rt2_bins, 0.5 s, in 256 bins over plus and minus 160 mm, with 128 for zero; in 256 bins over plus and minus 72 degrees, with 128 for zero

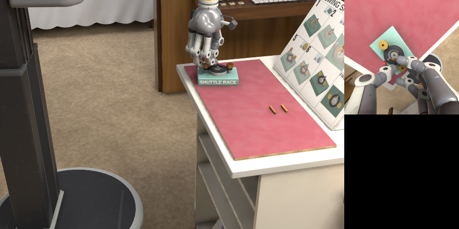R 526 0 81, 0 0 -100, -67 -74 0, 28, tips 0 -25 176, 30 -4 167, 0 27 178, -30 -4 167. Base. Camera 386 -1414 717, 2 86 -51, 100 -2 -1

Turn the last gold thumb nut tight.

0 126 128 127 128 128 223 207 128 128 128 128 128 128 128 128 128 128 128 128 128 128 128
